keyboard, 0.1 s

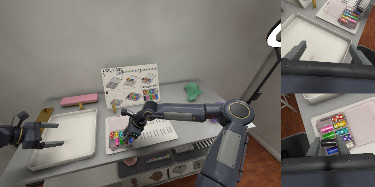R -83 567 371, -55 83 -1, 1 1 100, 40. L -389 499 335, 60 64 47, 62 0 -78, 110. Base. Camera 1414, 0 61 79, 100 0 0

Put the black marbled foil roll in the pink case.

R> a20 f4 s3 q4 x4
